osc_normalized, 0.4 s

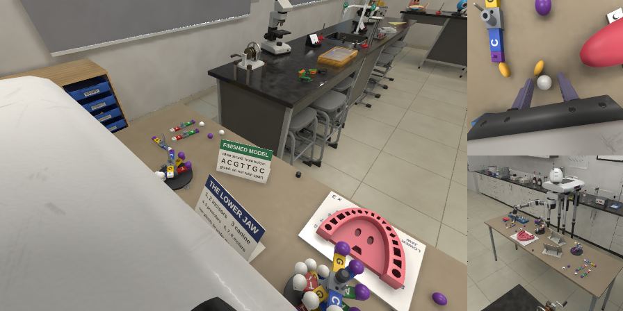R 562 -504 20, 35 7 -93, 17 -99 -2, 48. Base. Head 44 43. Camera 230 57 660, 53 51 -68, 69 -72 0

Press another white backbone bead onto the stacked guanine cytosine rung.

[0.000, 0.000, 0.000, 0.000, 0.000, 0.000, 0.99, 0.000, 0.000, 0.000, 0.000, 0.000]
